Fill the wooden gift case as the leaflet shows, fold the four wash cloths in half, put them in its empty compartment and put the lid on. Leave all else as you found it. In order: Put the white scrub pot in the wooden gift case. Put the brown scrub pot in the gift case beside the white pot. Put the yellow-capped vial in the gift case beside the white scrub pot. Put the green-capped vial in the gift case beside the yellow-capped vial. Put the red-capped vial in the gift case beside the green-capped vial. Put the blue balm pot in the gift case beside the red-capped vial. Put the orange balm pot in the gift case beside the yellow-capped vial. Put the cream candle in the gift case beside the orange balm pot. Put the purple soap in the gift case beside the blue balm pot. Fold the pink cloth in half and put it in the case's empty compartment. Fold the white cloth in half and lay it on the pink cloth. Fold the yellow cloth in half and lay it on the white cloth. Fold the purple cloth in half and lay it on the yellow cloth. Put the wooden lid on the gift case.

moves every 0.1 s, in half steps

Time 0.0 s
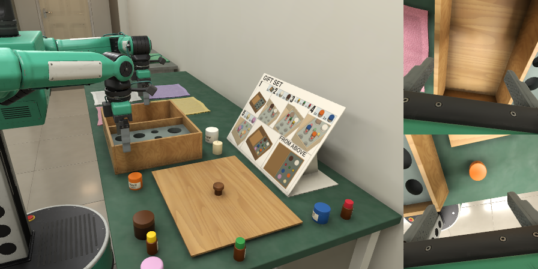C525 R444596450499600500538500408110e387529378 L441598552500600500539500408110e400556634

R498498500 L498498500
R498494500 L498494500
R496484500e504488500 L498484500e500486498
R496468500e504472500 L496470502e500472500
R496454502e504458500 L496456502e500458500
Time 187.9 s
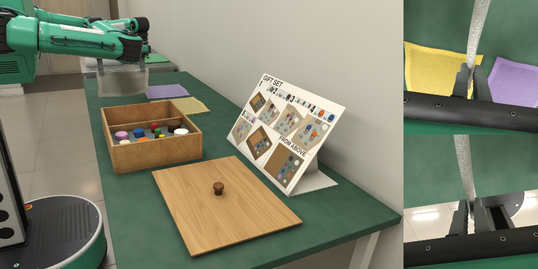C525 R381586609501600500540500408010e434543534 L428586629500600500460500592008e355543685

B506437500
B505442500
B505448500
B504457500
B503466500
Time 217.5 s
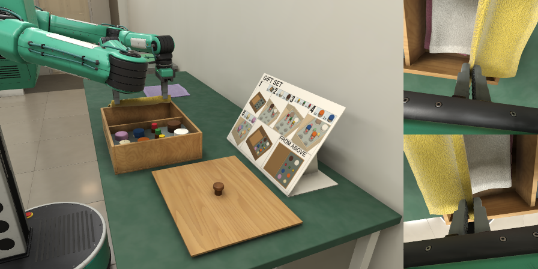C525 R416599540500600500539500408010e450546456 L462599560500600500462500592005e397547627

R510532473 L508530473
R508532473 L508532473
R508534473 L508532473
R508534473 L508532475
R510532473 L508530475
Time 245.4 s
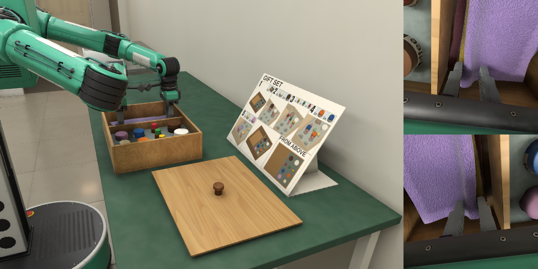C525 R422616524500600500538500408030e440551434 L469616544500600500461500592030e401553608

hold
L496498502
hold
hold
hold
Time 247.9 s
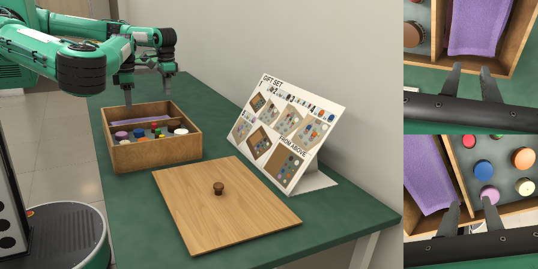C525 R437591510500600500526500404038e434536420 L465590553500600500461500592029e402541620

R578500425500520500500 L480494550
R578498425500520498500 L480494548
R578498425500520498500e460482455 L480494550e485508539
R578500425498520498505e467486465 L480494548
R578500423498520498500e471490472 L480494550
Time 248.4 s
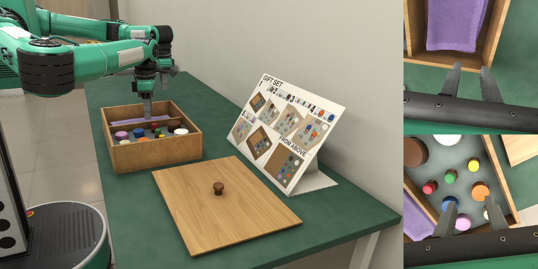C525 R458592490500600500509500400043e422532406 L461589566500600500461500592029e397542632

R576500423500520500500e474494476 L480494550
R576498423500520498500e478492480 L478496548
R576500425498520498505 L480494548
R578498423498520498500 L480494550
R576500425500520500500 L480494550
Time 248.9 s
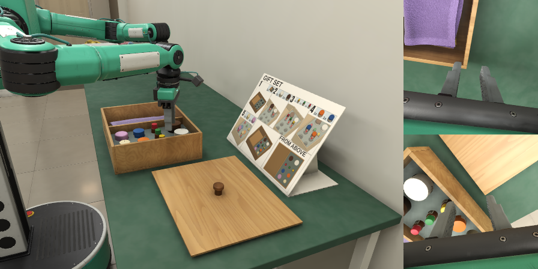C525 R478592470500600500491500400048e417531401 L456588578500600500461500592029e392542643

R576500425500520498500 L478496548
R576500425498520498505 L480494548
R576502423498520498500 L480494548
R576510427500518498500 L480494548
R572524429500516498500 L480494550
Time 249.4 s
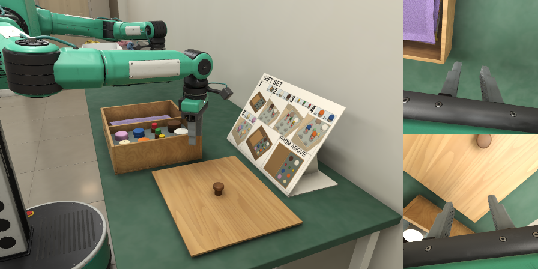C525 R499594451500600501474501404053e418532402 L451587591500600500461500592029e385541654

R568540434498514500500 L480494550
R557554445498510500500e535514533 L482494546
R546562456 L482496542
R533560469 L483496538
R524558478 L485496531
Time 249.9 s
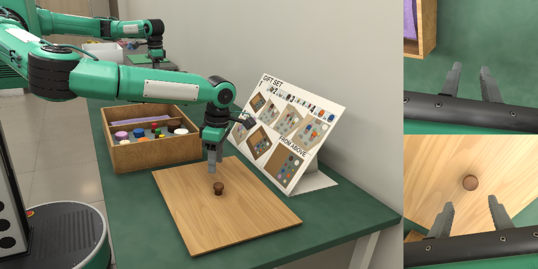C525 R512609438499600501468500405053e425536409 L448586602500600500461500592029e378541662

R515544487 L488496523
R509532491 L491498517
R504516496 L495498510
hold
hold
hold
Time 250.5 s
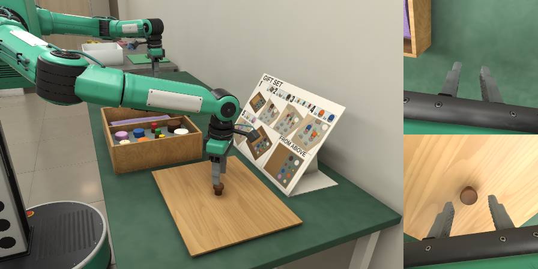C525 R515615436500600501468500405053e427539411 L447586604500600500461500592029e376541664

hold
hold
R498504502
R498512504500498498497
R498522504
R498528504498500500497
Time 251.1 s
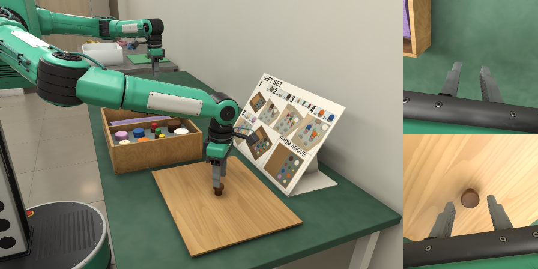C525 R515619437500600500469501405049e427540412 L447586604500600500461500592029e376541664

R496534502498500500500
R498532502
R496528500
R496524502
R498518500
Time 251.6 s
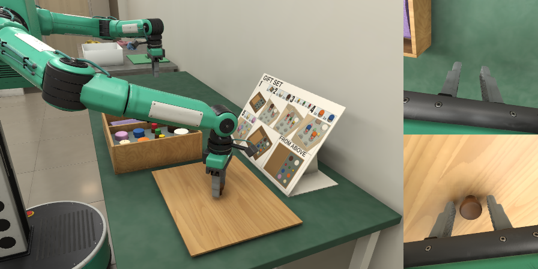C525 R515627437500600500469500405049e429543414 L447586604500600500461500592029e376541664

R498512500
hold
hold
hold
hold
R498496502500500500460
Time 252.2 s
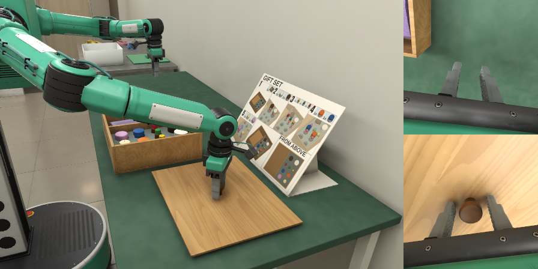C525 R515628437500600500469500405046e429544415 L447586604500600500461500592029e376541664

R498498502500500500460
R496498502500500500465
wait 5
R496492500
R496488500
R498480500
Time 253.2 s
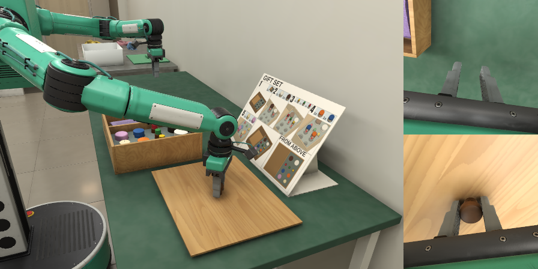C525 R515628437500600500469500405031e429544414 L447586604500600500461500592029e376541664

R498472502
R498470502
R498468502
R498470502
R498476502
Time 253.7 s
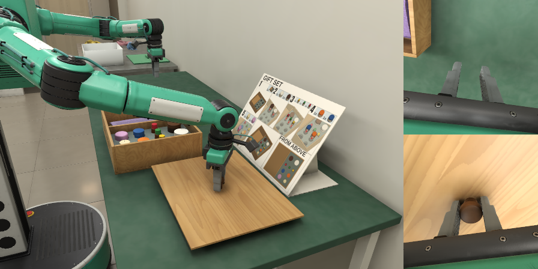C525 R515622437500600500469500405031e428541413 L447586604500600500461500592029e376541664

R496482500
R496486500
R498488500
hold
hold
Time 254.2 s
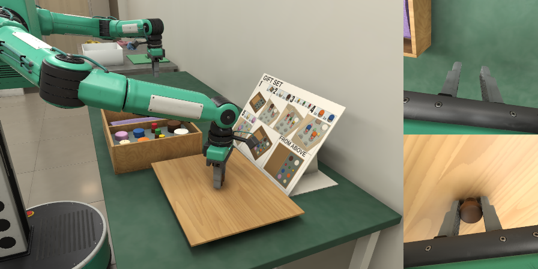C525 R515620437500600500469500405031e428541413 L447586604500600500461500592029e376541664

hold
R496482500
R494470501
R494456499
R494446499
R494438499
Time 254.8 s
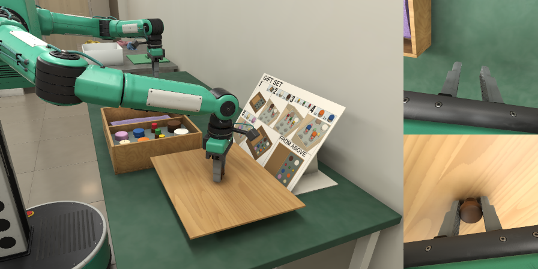C525 R514613436500600500469500405031e426538411 L447586604500600500461500592029e376541664

R492434499
R492434499
R492432501
R485436509
R477442518
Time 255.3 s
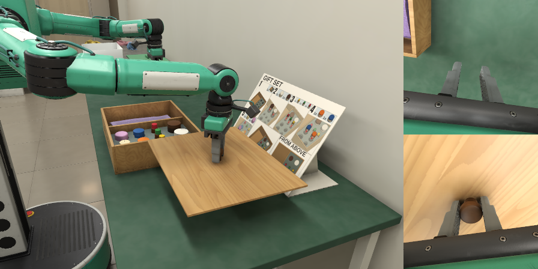C525 R513598436500600500469500405031e424533407 L447586604500600500461500592029e376541664

R471460533
R466476545
R460488552
R458492552502500500500e498494496
R460494552
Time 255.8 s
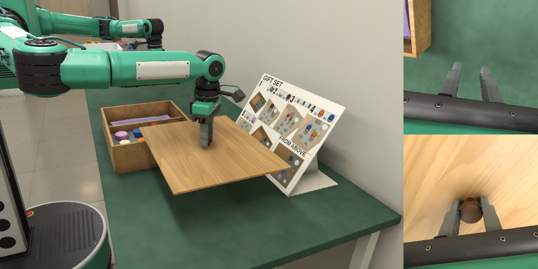C525 R504593447500600500468500405031e421532404 L447586604500600500461500592029e376541664

R460494552
R460496552
R460494552
R460494552
R460494552
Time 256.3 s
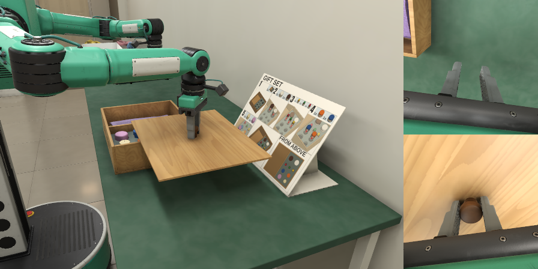C525 R494593460500600500468500405031e420531404 L447586604500600500461500592029e376541664

R460496552
R460494552
R458494552
R458494552
R460494552
